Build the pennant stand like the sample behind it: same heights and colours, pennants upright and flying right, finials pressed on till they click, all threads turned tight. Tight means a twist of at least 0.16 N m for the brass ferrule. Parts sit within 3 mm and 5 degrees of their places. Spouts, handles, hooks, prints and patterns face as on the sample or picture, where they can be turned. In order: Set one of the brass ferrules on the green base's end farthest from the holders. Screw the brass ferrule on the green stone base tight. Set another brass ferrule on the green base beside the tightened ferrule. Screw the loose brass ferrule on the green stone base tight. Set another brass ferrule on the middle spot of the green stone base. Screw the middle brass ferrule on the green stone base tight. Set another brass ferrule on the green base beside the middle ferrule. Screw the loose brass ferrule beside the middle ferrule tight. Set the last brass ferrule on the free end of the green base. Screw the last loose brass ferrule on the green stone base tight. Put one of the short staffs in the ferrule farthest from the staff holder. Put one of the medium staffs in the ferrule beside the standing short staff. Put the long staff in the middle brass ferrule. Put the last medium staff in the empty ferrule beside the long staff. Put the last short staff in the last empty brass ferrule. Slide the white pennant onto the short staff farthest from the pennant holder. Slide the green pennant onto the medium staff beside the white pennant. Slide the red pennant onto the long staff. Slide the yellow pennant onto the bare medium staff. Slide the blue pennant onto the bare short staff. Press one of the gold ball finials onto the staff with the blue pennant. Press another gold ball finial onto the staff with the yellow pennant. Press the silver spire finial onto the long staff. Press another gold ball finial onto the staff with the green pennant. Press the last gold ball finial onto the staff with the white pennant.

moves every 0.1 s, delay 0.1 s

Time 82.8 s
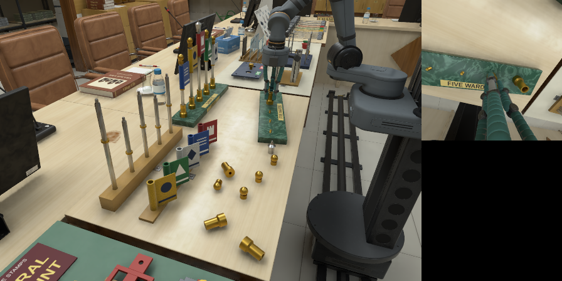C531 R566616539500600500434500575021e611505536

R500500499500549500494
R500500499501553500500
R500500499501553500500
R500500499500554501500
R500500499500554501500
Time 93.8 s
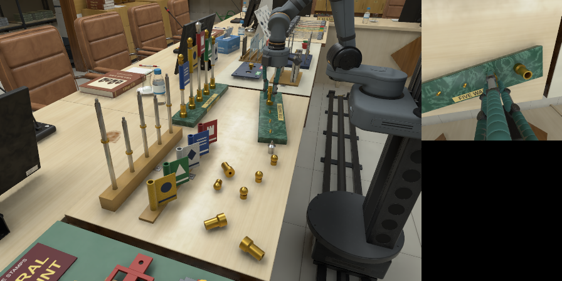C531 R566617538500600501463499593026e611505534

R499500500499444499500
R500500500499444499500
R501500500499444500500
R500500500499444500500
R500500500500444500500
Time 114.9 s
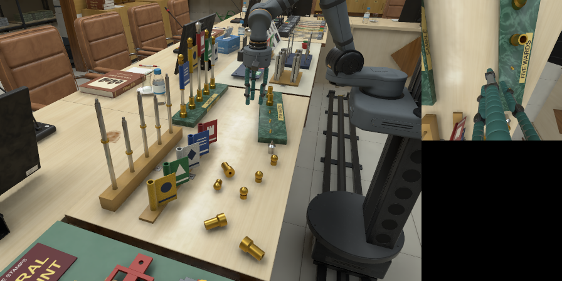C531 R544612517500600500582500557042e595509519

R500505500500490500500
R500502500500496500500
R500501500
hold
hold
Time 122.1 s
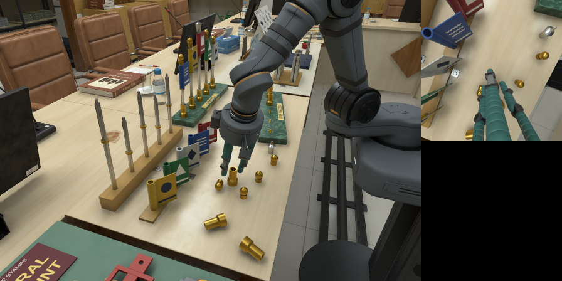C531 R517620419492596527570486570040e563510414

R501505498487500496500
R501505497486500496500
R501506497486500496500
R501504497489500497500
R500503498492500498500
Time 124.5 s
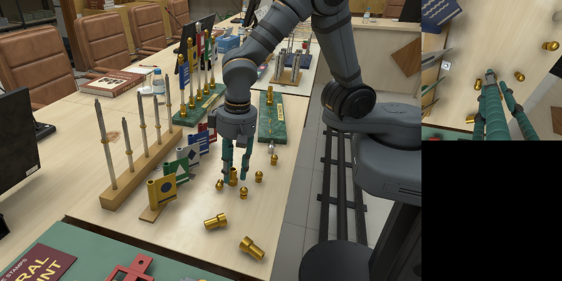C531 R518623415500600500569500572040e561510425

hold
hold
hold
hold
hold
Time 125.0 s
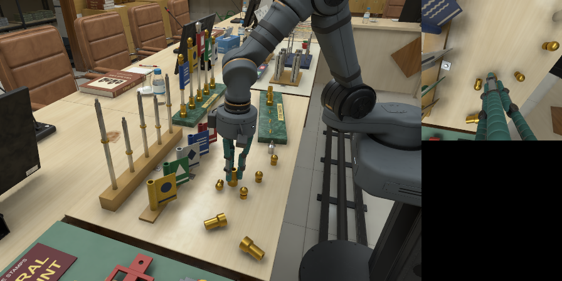C531 R518623415500600500569500572020e561510425

hold
R500500500500500500490
hold
hold
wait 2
R500490500
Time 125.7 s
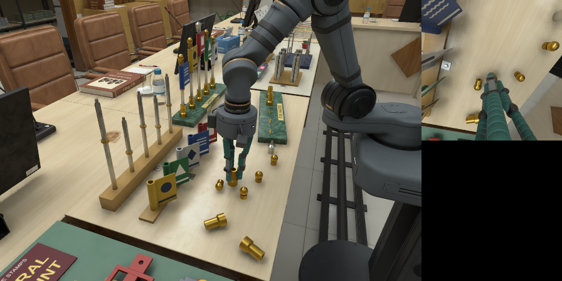C531 R518623415499600500569500572020e561510425

R500480502
R504473509500498499500
R508472519500494499500
R514481534500489500500
R519491546500485500500
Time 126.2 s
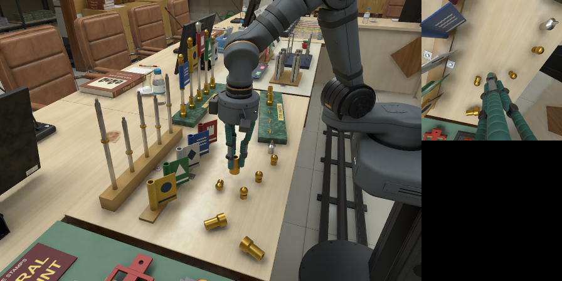C531 R519613419500600500566500575020e568507429

R522497551500483499500
R522497552500483499500
R522497551500483499500
R522497551501483499500
R522497552501482499500
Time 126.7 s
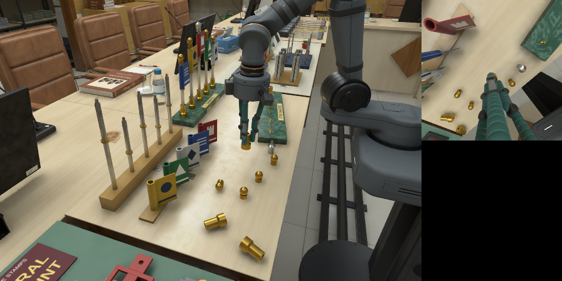C531 R532610448500600499538501592020e582504447

R522497551501482500500
R522497551500483500500
R522497552500483500500
R522497552501483499500
R522497551501483499500
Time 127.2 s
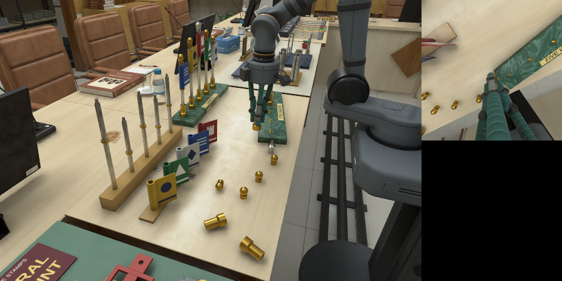C531 R542609473499600499510501599020e590503458

R522497551501482500500
R522497552501482500500
R522497552501483500500
R521497551501483500500
R520499547500483500500
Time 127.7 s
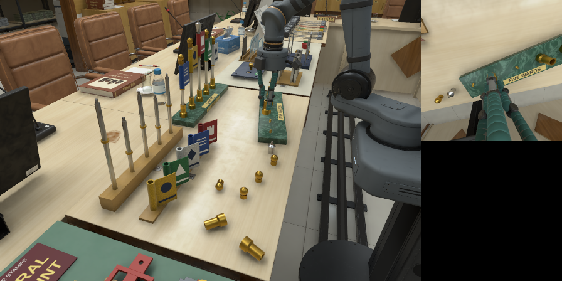C531 R556607503500600499475500597020e597505474

R518502542500484500500
R512509527501488500500
R505513512501491500500
R500510502
R500505500501498500500
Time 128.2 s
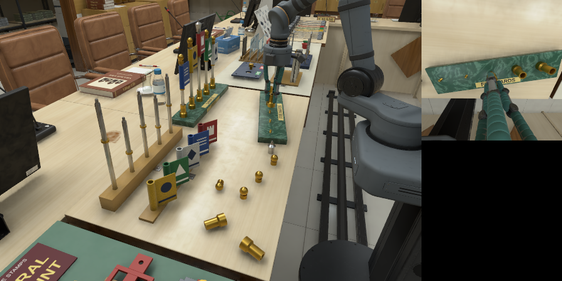C531 R562611518500600499454501589020e598507483

hold
hold
hold
hold
R499500500
R499502500500500499500
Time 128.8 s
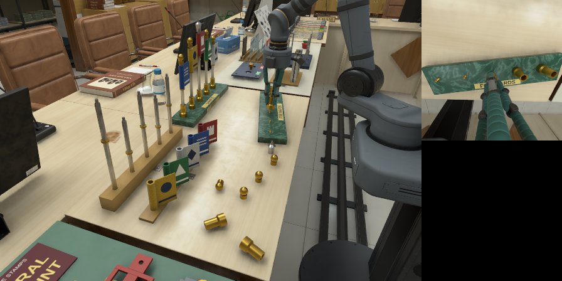C531 R562612518500600500453500588020e598507483

R499503500
R499503501
R500503501
R500504500
R500504500
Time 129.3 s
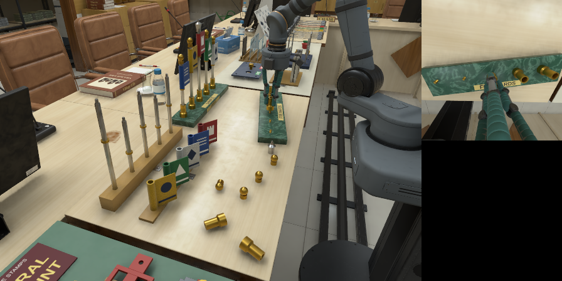C531 R562614519500600500453500588020e596508484

R500505500
R501505500
R500498500
hold
hold
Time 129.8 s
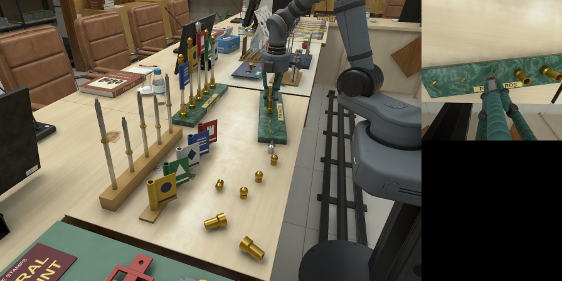C531 R562615519500600500453500588020e596508484

hold
hold
hold
R500499500
R500497500
R501496500
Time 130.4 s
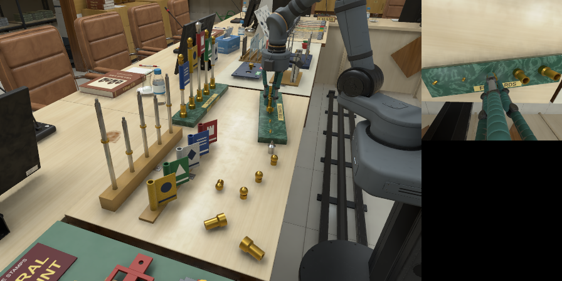C531 R562614519500600500453500588020e596508484

hold
R502500500
R501503500
R500504500
R500504500
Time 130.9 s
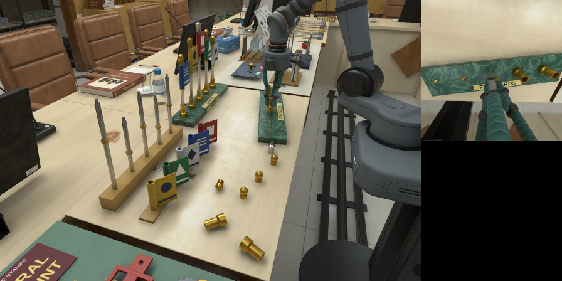C531 R562614519500600500453500588020e596508484

R500500500
hold
hold
hold
hold
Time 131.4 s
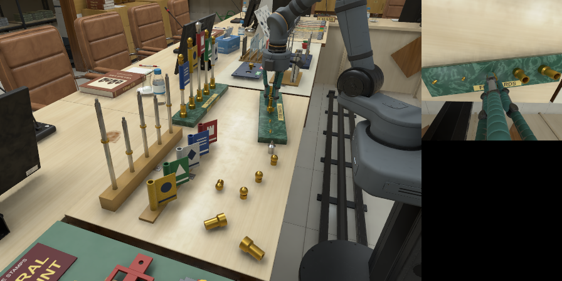C531 R562614519500600500453500588020e596508484

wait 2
R500498500
R500497499
R500497499
R499498499
R499500499
R500503500
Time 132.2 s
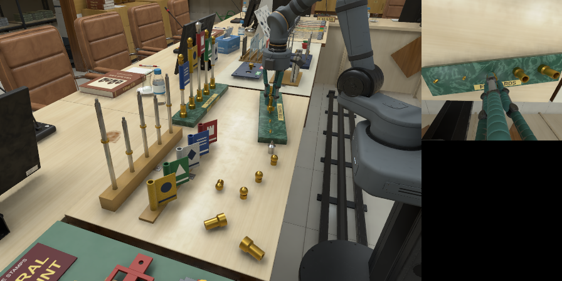C531 R562613518500600500453500588020e597508484

R500505500
R500505500
R500504499
R500504500
R500503500
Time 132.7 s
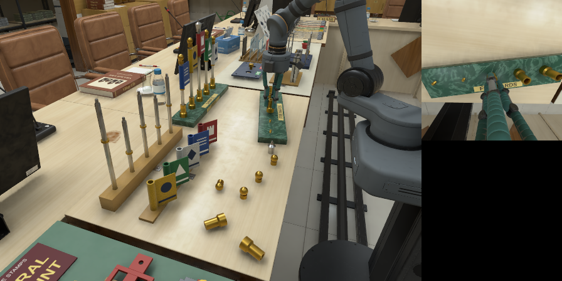C531 R562616518500600500453500588020e596508484

R500500500
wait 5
R500500499
R500500499500501500505
R500500499500503500500
R500500499500507500500
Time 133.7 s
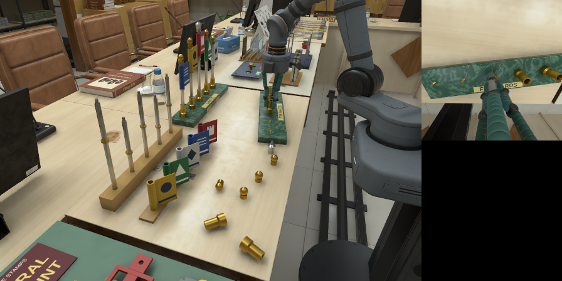C531 R562616518500600500455500589020e596508484

R500500499500516500500
R500500499500527500500
R500500499500539500500
R500500499500548500500
R500500499501552500500
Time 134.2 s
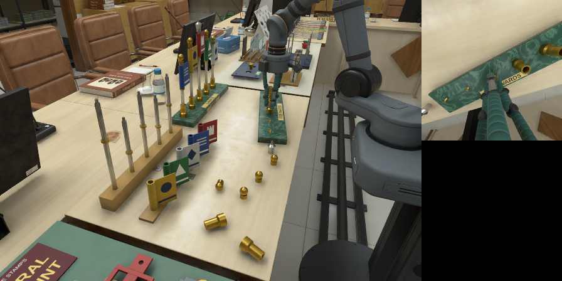C531 R562616518500600500510500600020e594508483

R500500499501553500500
R501500499500553500500
R501500499500553501500
R501500499501552500500
R500500499501552500500
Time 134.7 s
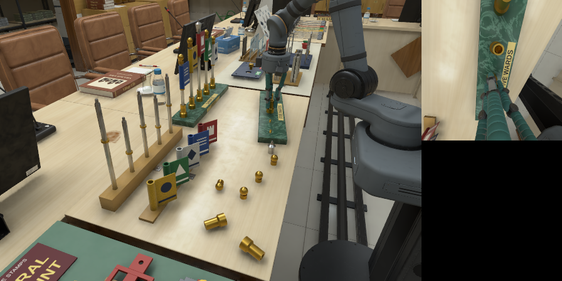C531 R562616518500600500583500556020e592508482

R500500499500553500500
R501500499500553500500
R501500499500552500500
R501500499501552500500
R501500499501553500500
